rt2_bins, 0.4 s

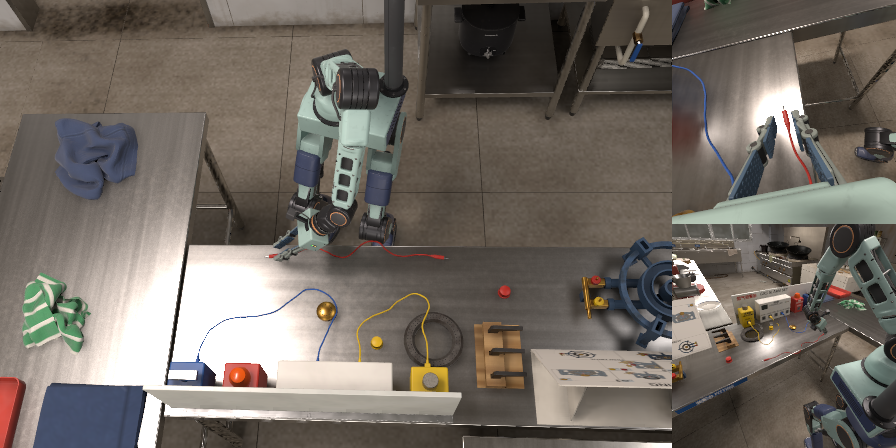R 468 -32 44, 27 -62 -74, -92 -40 -1, 28. Base. Camera 1092 478 1758, -39 -20 -90, -32 94 -7

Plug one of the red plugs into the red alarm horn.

0 130 119 112 128 128 132 203 128 128 128
